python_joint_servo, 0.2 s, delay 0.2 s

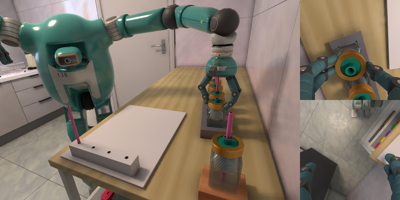R joints 133 75 -99 115 120 -84 -29, 395 -193 302, 0 0 -100, 0 100 0, 126, tips 0 -75 146, 12 74 147, -12 74 147. L joints 88 71 -84 53 -76 79 -145, 562 498 114, 0 0 -100, -82 -58 0, 47, tips 0 35 145, 12 -29 147, -12 -30 146. Torso joints 467. Base. Camera 981 178 337, -90 20 -38, 25 96 -8
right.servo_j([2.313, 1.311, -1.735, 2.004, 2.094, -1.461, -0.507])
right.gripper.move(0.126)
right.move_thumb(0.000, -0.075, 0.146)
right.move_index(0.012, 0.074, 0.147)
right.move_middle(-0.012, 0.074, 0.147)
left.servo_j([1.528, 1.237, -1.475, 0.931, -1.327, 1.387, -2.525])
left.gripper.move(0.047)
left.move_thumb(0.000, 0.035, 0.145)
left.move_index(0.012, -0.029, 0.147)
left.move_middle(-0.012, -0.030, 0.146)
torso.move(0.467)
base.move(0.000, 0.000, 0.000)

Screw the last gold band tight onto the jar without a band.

left.servo_j([1.528, 1.242, -1.474, 0.937, -1.328, 1.386, -2.520])
left.gripper.move(0.048)
left.move_thumb(0.000, 0.037, 0.145)
left.move_index(0.012, -0.031, 0.147)
left.move_middle(-0.012, -0.031, 0.146)
